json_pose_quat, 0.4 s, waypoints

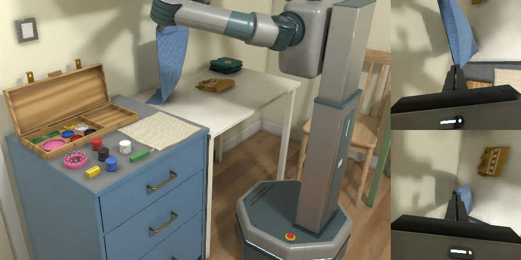R 653 77 1151, 45 0 -89, -89 0 -45, 3. L 652 278 1140, 46 0 -89, -89 1 -46, 4. Base. Camera -596 1575 1548, 55 -69 -46, -78 -63 1
{"right": {"position": [0.653, 0.077, 1.151], "rotation": [0.167, -0.687, 0.688, -0.164], "gripper": 0.003}, "left": {"position": [0.652, 0.278, 1.140], "rotation": [0.166, -0.682, 0.692, -0.166], "gripper": 0.004}, "base": [0.000, 0.000, 0.000]}

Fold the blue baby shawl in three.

{"right": {"position": [0.651, 0.077, 1.143], "rotation": [0.167, -0.686, 0.688, -0.165], "gripper": 0.001}, "left": {"position": [0.650, 0.278, 1.134], "rotation": [0.168, -0.682, 0.692, -0.166], "gripper": 0.000}}
